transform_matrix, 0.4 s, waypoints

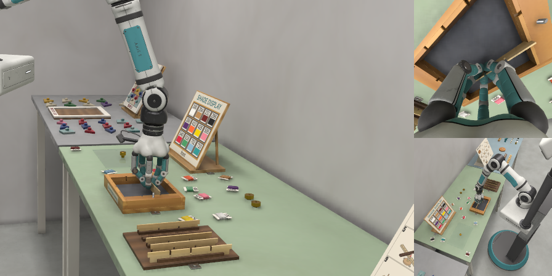R 529 63 903, -5 5 -100, 95 31 -3, 9, tips 0 -8 145, 11 -2 147, 7 13 147, -7 13 147, -11 -1 148. Base. Camera 628 -1532 1394, 4 98 -21, 100 -3 6
matrix: -0.305 0.951 -0.052 0.529 0.950 0.308 0.049 0.063 0.063 -0.035 -0.997 0.903; gripper: 0.009; thumb: 0.000 -0.008 0.145; index: 0.011 -0.002 0.147; middle: 0.007 0.013 0.147; ring: -0.007 0.013 0.147; little: -0.011 -0.001 0.148
base: 0.000 0.000 0.000

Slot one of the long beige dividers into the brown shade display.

matrix: -0.306 0.951 -0.052 0.533 0.950 0.308 0.049 0.064 0.062 -0.035 -0.997 0.901; gripper: 0.000; thumb: 0.000 -0.006 0.143; index: 0.008 0.002 0.145; middle: 0.006 0.008 0.145; ring: -0.006 0.008 0.145; little: -0.007 0.003 0.145
